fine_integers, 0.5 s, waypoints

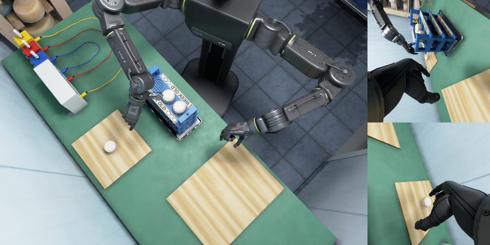R 602 -126 162, 6 -21 -98, 99 16 3, 48, tips 12 -2 104, 12 80 105, 5 37 62, -8 34 55, -18 32 49. L 518 259 207, 65 1 -76, 0 100 1, 30, tips 13 -10 104, 13 -68 106, 5 -37 62, -8 -34 56, -18 -32 50. Base. Camera 762 177 1123, -25 -11 -96, -45 89 1
60157,-12577,16195,19115,22462,-1807,4763,1237,-176,10425,1249,8039,10514,532,3654,6207,-823,3392,5504,-1762,3248,4909,51843,25897,20690,-9,24402,88,3033,1279,-974,10422,1306,-6841,10563,533,-3693,6209,-849,-3401,5573,-1794,-3249,4990,0,0,0

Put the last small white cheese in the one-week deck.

73469,-19643,7771,13889,23926,-2818,4758,1232,-167,10428,1253,8055,10512,533,3660,6231,-826,3396,5519,-1739,3251,4911,51848,25900,20677,-5,24411,86,3034,1286,-983,10424,1309,-6859,10564,535,-3712,6189,-851,-3400,5575,-1771,-3252,5002,-1,-1,-1
